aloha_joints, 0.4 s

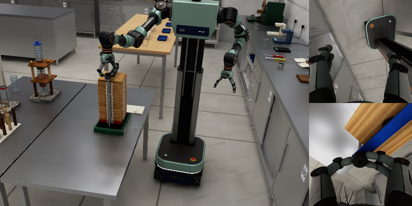R joints 53 24 54 15 -109 -155, 619 -449 404, 0 0 -100, -78 63 0, 26, tips 0 -25 130, 12 19 131, -12 17 131. L joints -59 23 137 12 -77 92, 124 281 207, 0 0 -100, -27 -96 0, 126, tips 0 75 145, 12 -74 147, -12 -74 147. Torso joints 891. Base. Camera 2212 133 1085, -88 -16 -45, -20 98 4
[-1.025, 0.409, 2.398, 0.212, -1.342, 1.601, 1.00, 0.000, 0.075, 0.145, 0.012, -0.074, 0.147, -0.012, -0.074, 0.147, 0.917, 0.412, 0.950, 0.261, -1.898, -2.708, 0.21, 0.000, -0.025, 0.130, 0.012, 0.019, 0.131, -0.012, 0.017, 0.131, 0.891, 0.000, 0.000, 0.000]

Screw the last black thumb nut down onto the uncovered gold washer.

[-1.030, 0.411, 2.399, 0.211, -1.336, 1.603, 1.00, 0.000, 0.075, 0.145, 0.012, -0.074, 0.147, -0.012, -0.074, 0.147, 0.906, 0.413, 0.972, 0.261, -1.904, -1.784, 0.05, 0.000, -0.014, 0.125, 0.012, 0.011, 0.127, -0.012, 0.010, 0.127, 0.891, 0.000, 0.000, 0.000]
